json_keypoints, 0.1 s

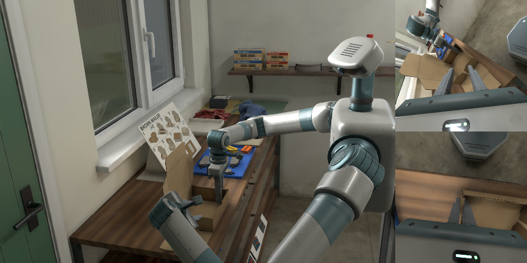R 543 -111 20, 2 0 -100, 3 100 0, 9. L 555 174 133, 0 -87 -49, -66 36 -66, 45. Base. Camera 164 1217 821, 30 -89 -34, -95 -31 -6
{"right": {"points": [541.6, -110.9, 140.3, 543.0, -125.5, 20.3, 543.9, -96.7, 20.3]}, "left": {"points": [554.0, 278.6, 191.0, 533.2, 185.5, 111.4, 575.9, 162.0, 153.9]}, "base": [0.0, 0.0, 0.000]}

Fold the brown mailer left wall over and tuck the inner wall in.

{"right": {"points": [541.7, -111.0, 140.0, 543.2, -121.4, 20.0, 543.8, -101.4, 20.0]}, "left": {"points": [556.8, 309.4, 185.6, 537.6, 224.5, 96.9, 569.6, 193.2, 143.6]}, "base": [0.2, 0.0, 0.000]}
